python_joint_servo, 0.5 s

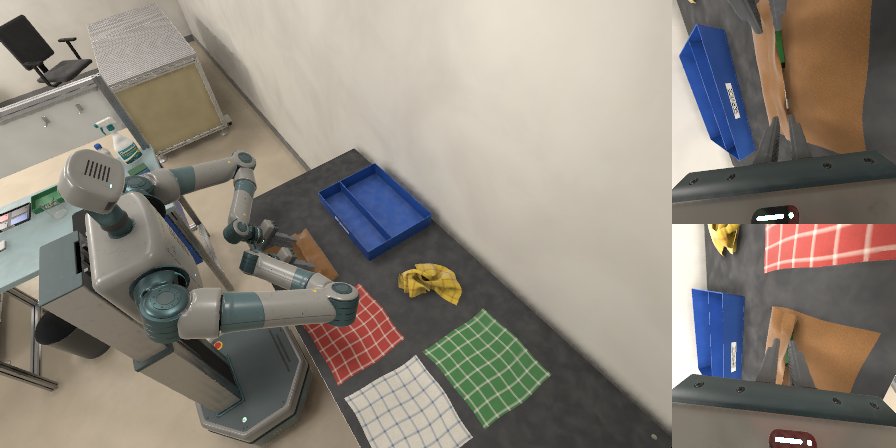R joints 68 21 -110 139 19 -109 26, 460 -67 53, 65 0 -76, -76 0 -65, 17. L joints 64 26 -108 141 16 -109 22, 459 89 53, 65 0 -76, -76 0 -65, 16. Torso joints 750. Base. Camera 322 -797 1150, 23 60 -77, 85 -50 -13
right.servo_j([1.178, 0.372, -1.921, 2.428, 0.338, -1.903, 0.458])
right.gripper.move(0.017)
left.servo_j([1.125, 0.449, -1.878, 2.461, 0.284, -1.902, 0.381])
left.gripper.move(0.016)
torso.move(0.750)
base.move(0.000, 0.000, 0.000)

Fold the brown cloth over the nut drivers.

right.servo_j([1.242, 0.383, -1.816, 2.462, 0.723, -1.799, 0.495])
right.gripper.move(0.035)
left.servo_j([1.171, 0.456, -1.753, 2.499, 0.680, -1.841, 0.414])
left.gripper.move(0.035)
torso.move(0.751)
